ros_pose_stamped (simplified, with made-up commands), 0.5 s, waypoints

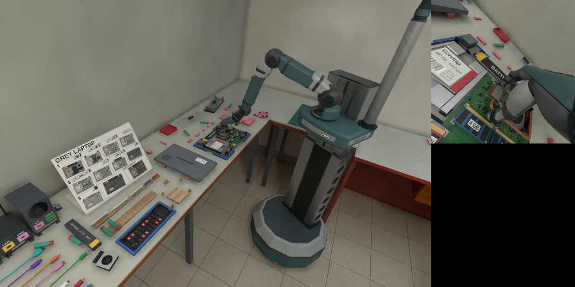R 345 -470 840, 1 0 -100, 48 -88 0, 68, tips 15 5 124, 24 88 125, 6 88 125. Base. Camera 1159 641 1737, -45 -68 -58, -85 52 5
pose: {position: {x: 0.3454, y: -0.4698, z: 0.8403}, orientation: {x: -0.969, y: -0.249, z: -0.006, w: 0.000}}
gripper: {position: 0.0677}
thumb: {thumb_x: 0.0155, thumb_y: 0.0051, thumb_z: 0.1243}
index: {index_x: 0.0238, index_y: 0.0878, index_z: 0.1254}
middle: {middle_x: 0.0065, middle_y: 0.0877, middle_z: 0.1254}
base: {forward: 0.0000, left: 0.0000, turn_left: 0.000}

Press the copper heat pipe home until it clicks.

pose: {position: {x: 0.3474, y: -0.4699, z: 0.8596}, orientation: {x: -0.969, y: -0.249, z: -0.005, w: 0.001}}
gripper: {position: 0.0256}
thumb: {thumb_x: 0.0151, thumb_y: 0.0259, thumb_z: 0.1244}
index: {index_x: 0.0238, index_y: 0.0643, index_z: 0.1255}
middle: {middle_x: 0.0064, middle_y: 0.0644, middle_z: 0.1255}
base: {forward: -0.0002, left: 0.0000, turn_left: 0.001}
